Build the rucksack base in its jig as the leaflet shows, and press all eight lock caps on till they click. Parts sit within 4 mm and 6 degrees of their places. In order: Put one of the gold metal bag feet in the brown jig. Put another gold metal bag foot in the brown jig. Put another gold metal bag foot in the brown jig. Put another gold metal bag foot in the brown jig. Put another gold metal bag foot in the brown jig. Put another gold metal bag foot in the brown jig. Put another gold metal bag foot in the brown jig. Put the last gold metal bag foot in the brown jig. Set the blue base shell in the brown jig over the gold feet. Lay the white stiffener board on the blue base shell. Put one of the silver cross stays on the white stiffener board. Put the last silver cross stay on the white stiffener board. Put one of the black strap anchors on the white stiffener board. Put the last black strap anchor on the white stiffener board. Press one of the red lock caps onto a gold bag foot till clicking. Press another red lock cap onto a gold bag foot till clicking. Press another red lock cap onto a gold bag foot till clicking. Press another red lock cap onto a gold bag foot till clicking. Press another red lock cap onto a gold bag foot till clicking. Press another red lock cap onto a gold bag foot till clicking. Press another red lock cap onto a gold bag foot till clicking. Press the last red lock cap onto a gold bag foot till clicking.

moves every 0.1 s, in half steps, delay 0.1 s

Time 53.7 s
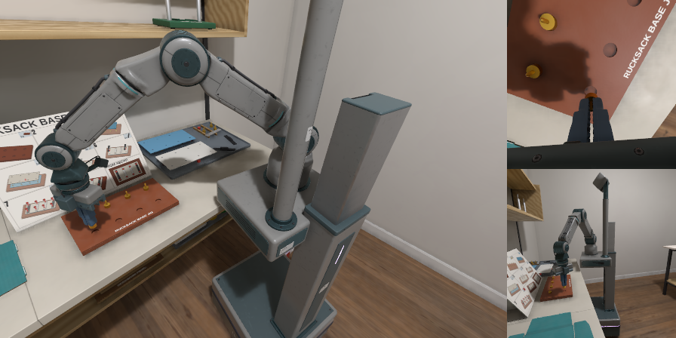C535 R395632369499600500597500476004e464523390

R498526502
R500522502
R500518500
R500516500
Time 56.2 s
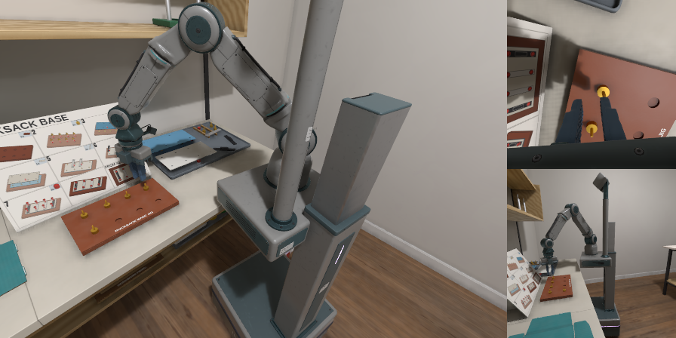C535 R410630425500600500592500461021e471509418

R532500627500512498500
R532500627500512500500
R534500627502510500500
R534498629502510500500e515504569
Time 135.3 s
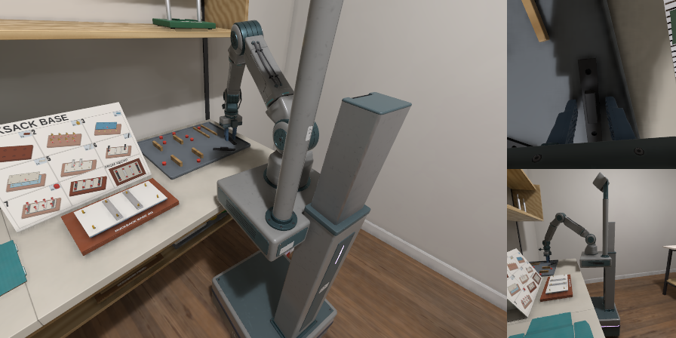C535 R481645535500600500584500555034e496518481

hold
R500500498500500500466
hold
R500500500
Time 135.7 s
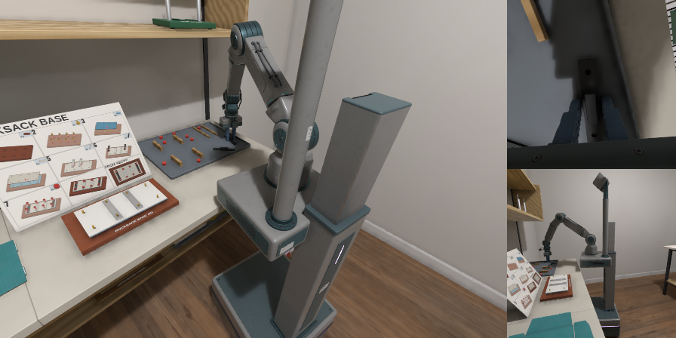C535 R481645535500600500584500555019e496519481

hold
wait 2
R500474500
R498448494
R486430467500498500500
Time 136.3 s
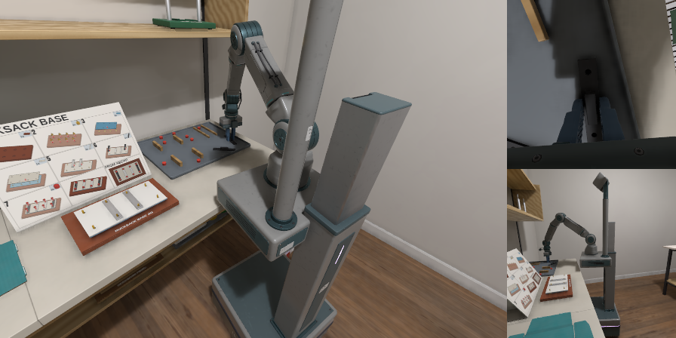C535 R481644535500600500584500555019e496518480

R469436435500496498500e491446431
R453456406500494498500e480452422
R445480385500494500500
R443494377500492500500
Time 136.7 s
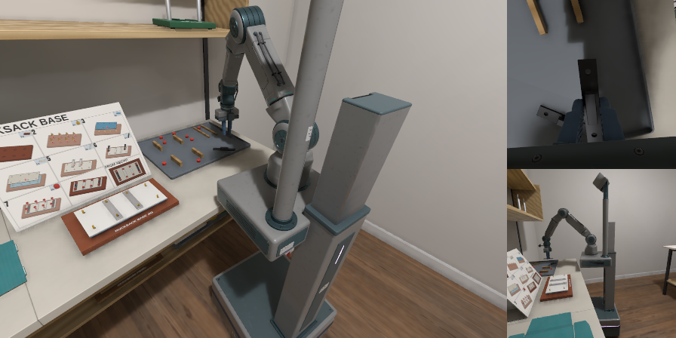C535 R475631524500600500582500557019e495508468

R441496377500492500500
R441494379498492500500
R441494377498494500500
R443494377500492500500
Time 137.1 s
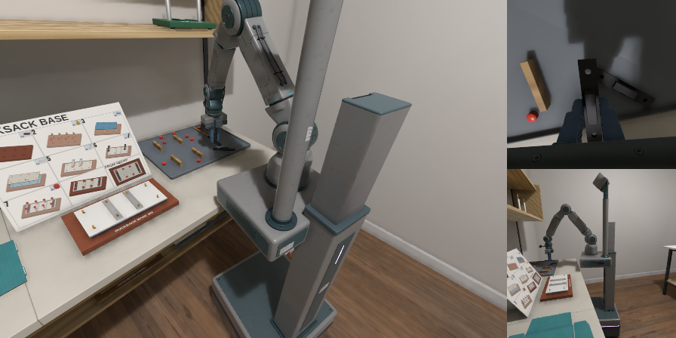C535 R463630499500600500579500561019e491502453

R441496377500492500500
R441496379500492500500
R441494379498494500500
R443494377498492500500
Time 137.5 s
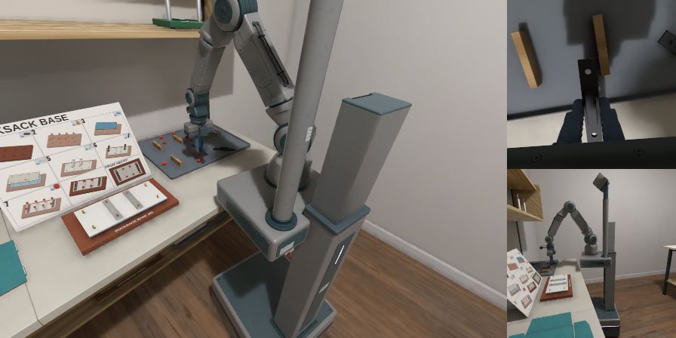C535 R450629474500600501576500565019e487499438

R443496377500492500500
R441496379500492500500
R441496377500492500500
R441494379498492500500e483510431
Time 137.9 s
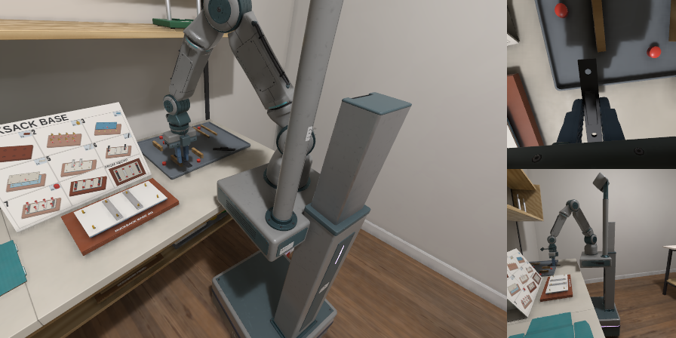C535 R438628448500600501572499569019e484498424

R443496379498494500500
R445496385500494500500
R452502396500494500500
R465512427
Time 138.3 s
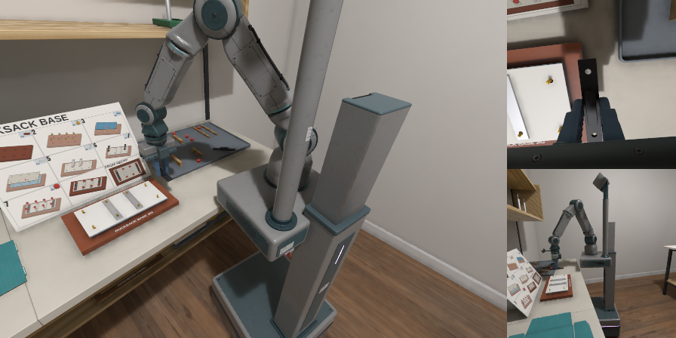C535 R426627424501600500569499573019e480501410

R479524458500498502500
R491518483
R498508496
hold
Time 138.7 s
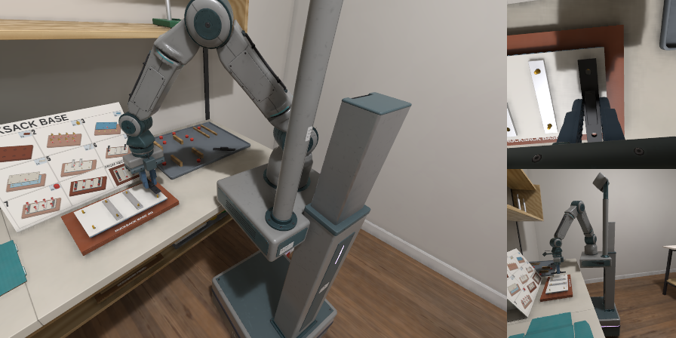C535 R421631413500600501567499574019e477505405

hold
hold
hold
R500510500
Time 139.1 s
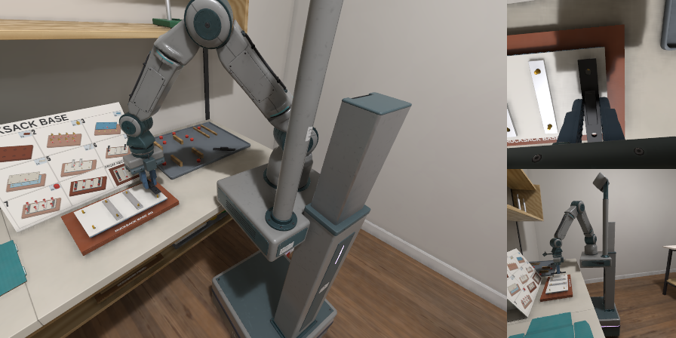C535 R421631413500600501567500574019e477505405

R500522500
R500526500498500500500
R500522500
R502518500
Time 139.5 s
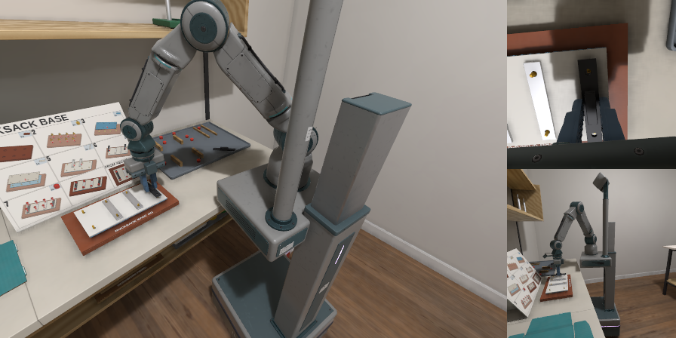C535 R420635413500600500567500574019e475507405

R500516500
R500510500
hold
R502502500
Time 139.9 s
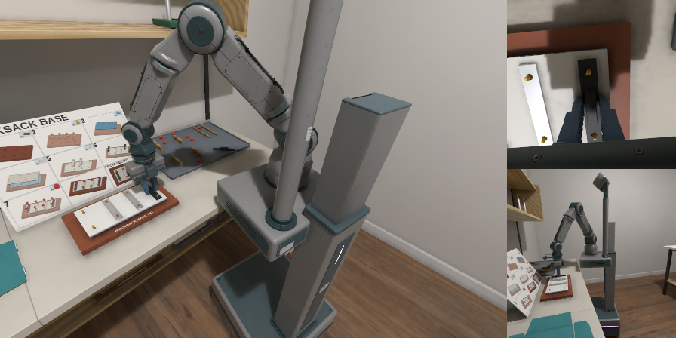C535 R420637413500600500567500574019e473508405

hold
R502502500500500500512
hold
hold
hold
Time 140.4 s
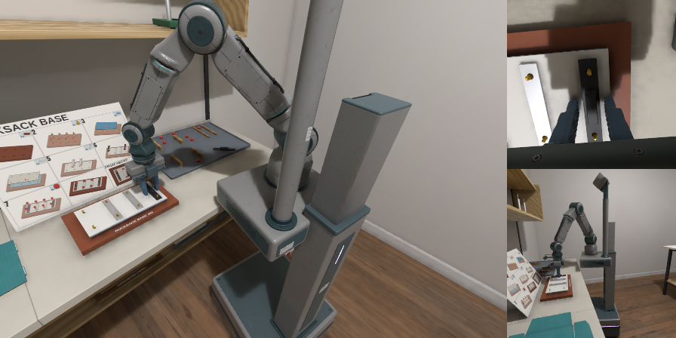C535 R420637413499600500567501574030e473508405

R502498502
R504478506500498500500
R509458515500496500500
R528460550500488500500
R549478590500480500500
